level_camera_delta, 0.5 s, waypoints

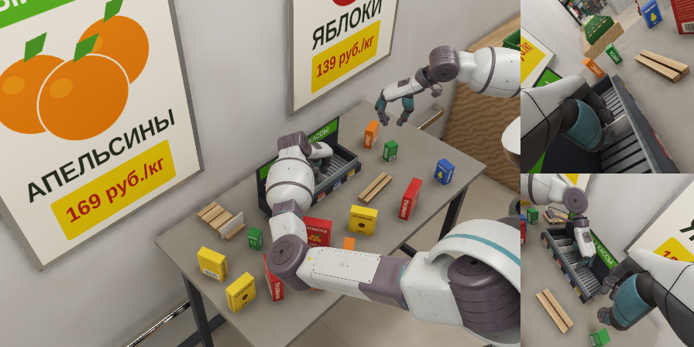R 386 1075 1312, 0 100 0, -94 0 34, 24, tips 21 36 153, 34 80 155, 9 80 154. L 143 1281 1289, -3 99 15, -74 7 -67, 0, tips 21 -45 153, 33 -64 155, 9 -65 154. Base. Camera 1338, -4 70 71, 100 5 0

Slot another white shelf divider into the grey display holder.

R500499500500500500501t500499500i500500500m500500500 L499489499500499500513t500507500i501489501m500490500 B500500500
